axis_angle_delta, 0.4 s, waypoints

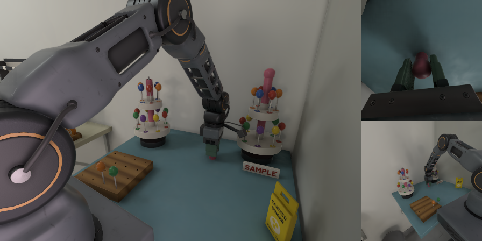R 588 -30 34, 0 0 -100, -98 -18 0, 32. Base. Camera 20 -264 385, 78 52 -36, 55 -84 -1

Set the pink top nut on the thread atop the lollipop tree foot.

position: 0.0 0.1 0.9; rotation: 0.00 0.01 1.00 0.5; gripper: 2.2
base: 0.0 0.0 0.0
